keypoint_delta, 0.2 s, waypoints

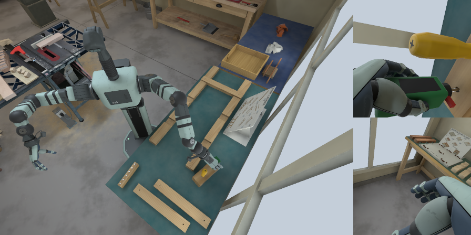R -722 906 305, 45 89 -8, -18 0 -98, 80, tips 13 -7 104, 18 86 105, 3 86 105, -11 86 102. L 200 1038 325, 34 90 27, -63 1 77, 36, tips 10 -20 106, 21 -68 106, 4 -69 107, -10 -91 101. Base. Camera 1206, -2 84 54, 100 2 0

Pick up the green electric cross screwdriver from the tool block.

R502500500500500505500500495t500500500i500500500m500500500r500501500 L500470500509500489491500511t504464487i498517497m500512498r500500500 B500500500
